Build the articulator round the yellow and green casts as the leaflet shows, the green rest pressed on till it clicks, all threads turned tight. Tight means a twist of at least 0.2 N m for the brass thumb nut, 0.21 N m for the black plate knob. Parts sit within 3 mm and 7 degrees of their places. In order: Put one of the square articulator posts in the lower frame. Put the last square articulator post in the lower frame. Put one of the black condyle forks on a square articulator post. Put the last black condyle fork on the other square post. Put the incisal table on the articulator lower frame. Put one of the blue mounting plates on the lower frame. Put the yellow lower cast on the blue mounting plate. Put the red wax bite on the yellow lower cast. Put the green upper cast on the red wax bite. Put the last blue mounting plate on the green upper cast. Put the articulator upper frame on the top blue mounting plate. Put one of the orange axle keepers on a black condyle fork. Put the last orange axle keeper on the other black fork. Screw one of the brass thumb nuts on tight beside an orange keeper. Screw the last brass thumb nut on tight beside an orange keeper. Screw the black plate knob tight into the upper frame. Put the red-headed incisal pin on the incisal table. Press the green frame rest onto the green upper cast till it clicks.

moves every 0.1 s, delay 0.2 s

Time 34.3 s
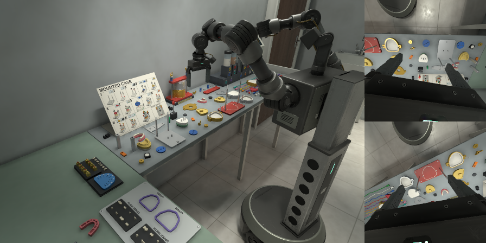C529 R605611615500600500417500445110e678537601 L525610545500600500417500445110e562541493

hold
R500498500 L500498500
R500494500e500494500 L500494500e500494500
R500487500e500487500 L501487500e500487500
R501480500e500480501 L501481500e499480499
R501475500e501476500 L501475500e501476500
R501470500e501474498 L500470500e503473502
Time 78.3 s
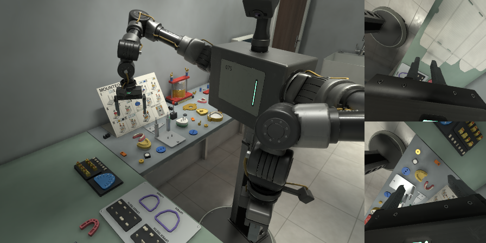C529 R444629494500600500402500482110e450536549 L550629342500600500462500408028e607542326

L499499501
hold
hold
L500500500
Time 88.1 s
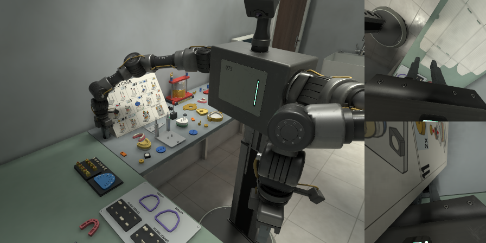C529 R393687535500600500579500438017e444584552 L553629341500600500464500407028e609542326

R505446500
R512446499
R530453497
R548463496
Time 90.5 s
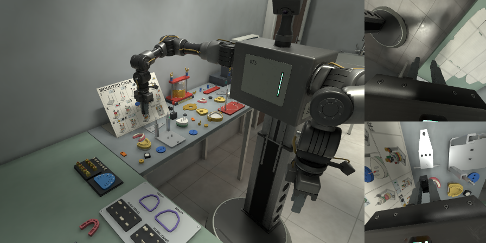C529 R453658555499600499578500438017e488571601 L584628364500600500464500407028e641542349

B501500480
R497502499 L496501498 B501500462
R500501503 B501500446
R502500506 L500497505 B500500436
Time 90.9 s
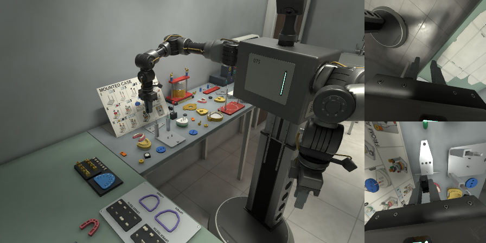C529 R456658564500600500575500434017e494571608 L578629366500600500459500409028e634542349

B500500430
B499500429
B500500432
R500499498 B500500439
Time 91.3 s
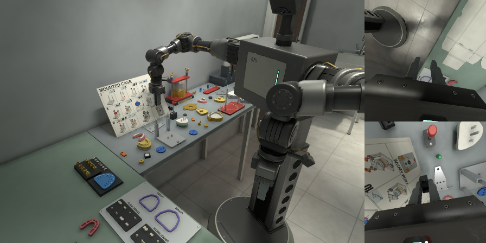C529 R472658595500600499561500421017e517571630 L553628378500600500443500418028e603542349

B500500451
L501500500 B500500466
R500499499 L502500499 B500500483
R499499497e497496498 Le502500499
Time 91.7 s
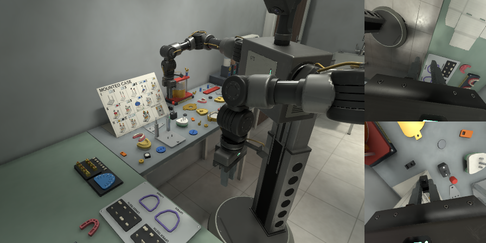C529 R486658614500600500550500413017e537571644 L536629388500600500432500427028e580542353

L501501496
hold
hold
L500499502
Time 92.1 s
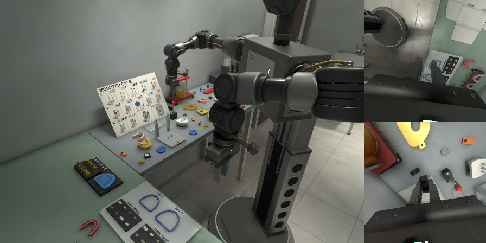C529 R487658616500600500548500412017e537570644 L534629389500600500430500428028e580542353

hold
hold
hold
R499493494500496500500
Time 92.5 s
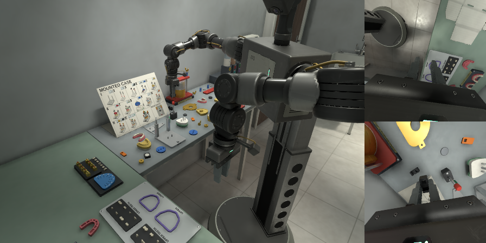C529 R487658616500600500548500412017e537570644 L534628389500600500431500428028e580542353

R498488487500490500500
R494486470500480500500e483489488
R490488452500471500500e471481480
R486489435500462500500e458478467
